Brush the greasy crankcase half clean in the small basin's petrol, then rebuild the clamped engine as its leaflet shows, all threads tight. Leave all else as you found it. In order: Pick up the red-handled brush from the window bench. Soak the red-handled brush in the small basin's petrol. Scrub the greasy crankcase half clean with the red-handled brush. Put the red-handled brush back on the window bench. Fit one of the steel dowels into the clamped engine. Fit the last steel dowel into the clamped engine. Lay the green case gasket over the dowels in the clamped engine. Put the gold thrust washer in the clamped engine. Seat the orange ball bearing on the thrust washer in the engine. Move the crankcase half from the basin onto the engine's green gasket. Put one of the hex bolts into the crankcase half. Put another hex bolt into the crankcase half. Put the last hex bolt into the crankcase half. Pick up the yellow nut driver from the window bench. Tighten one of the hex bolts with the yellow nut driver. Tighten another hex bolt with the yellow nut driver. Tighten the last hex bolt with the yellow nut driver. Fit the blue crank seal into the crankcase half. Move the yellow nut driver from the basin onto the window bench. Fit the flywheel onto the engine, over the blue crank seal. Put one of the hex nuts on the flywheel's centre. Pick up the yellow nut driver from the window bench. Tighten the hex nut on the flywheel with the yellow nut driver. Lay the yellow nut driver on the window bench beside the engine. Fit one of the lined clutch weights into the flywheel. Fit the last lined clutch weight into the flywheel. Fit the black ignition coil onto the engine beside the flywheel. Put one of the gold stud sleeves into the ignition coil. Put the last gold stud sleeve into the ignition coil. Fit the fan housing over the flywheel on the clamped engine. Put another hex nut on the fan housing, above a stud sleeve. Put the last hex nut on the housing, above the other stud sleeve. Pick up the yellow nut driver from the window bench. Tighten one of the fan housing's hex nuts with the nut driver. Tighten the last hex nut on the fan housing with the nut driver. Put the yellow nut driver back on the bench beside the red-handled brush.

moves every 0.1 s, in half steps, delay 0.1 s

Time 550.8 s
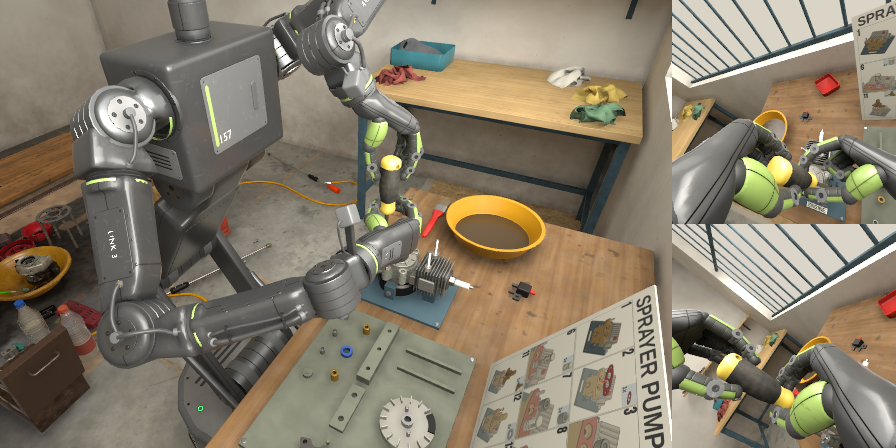C537 R523603403497504600600503503020t514529624i523564625m506565625r490543556l478541551e427623354 L522588405498600493402497482030t515477625i521431626m504432625r488432622l472430609e523518474

Lt500492498i500507499m501502499r500504500l500504500
Lt502475492i500515497m501506497
Lt504463485i500521494m501509496
Lm500510496
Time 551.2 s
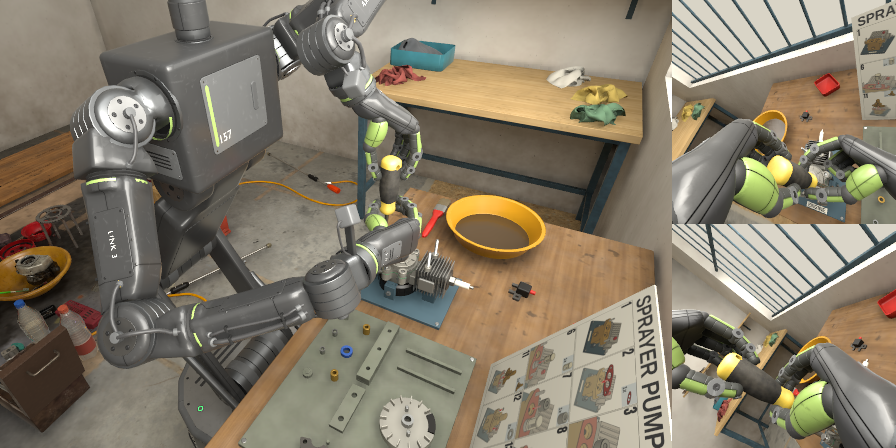C537 R523603403497504600600503503020t514529624i523564625m506565625r490543556l478541551e427623354 L522588405498600493402497482027t515474624i521431625m504433625r488437622l472436609e523518474

Lt503470489r500501500l500501500
Lt502474490i498520494
hold
Lt503473490
